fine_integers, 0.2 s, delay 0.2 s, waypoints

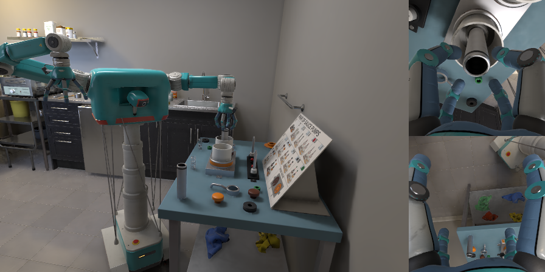R 328 -332 339, 0 0 -100, 0 100 0, 126, tips 0 -73 123, 72 0 123, 0 72 123, -72 0 123. L 484 370 186, 1 0 -100, 60 -80 0, 53, tips 0 33 123, 33 0 123, 0 -33 123, -33 0 123. Base. Camera 1466 -328 500, -83 48 -29, 49 87 4
32763,-33181,33856,1,-31402,-61,12610,0,-7256,12321,7237,0,12328,0,7238,12328,-7238,0,12328,48364,37001,18624,29750,10011,113,5270,0,3296,12308,3346,0,12323,0,-3314,12291,-3310,0,12284,0,0,0

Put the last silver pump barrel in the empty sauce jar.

32747,-33198,33852,-1,-31410,-4,12610,0,-7253,12323,7235,0,12329,0,7235,12329,-7235,0,12329,48319,37029,21737,29743,10118,69,5236,0,3269,12298,3363,0,12317,0,-3331,12285,-3327,0,12278,41,0,0
